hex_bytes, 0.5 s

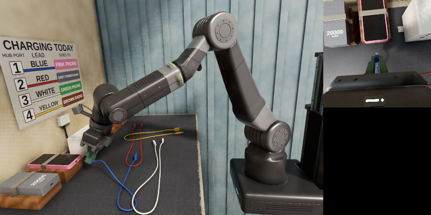R -259 309 570, -42 90 11, 18 -3 98, 11. Base. Camera 371, -2 26 97, 100 7 0

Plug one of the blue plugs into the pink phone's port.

86180187D81D7FE7E0FF7800800800
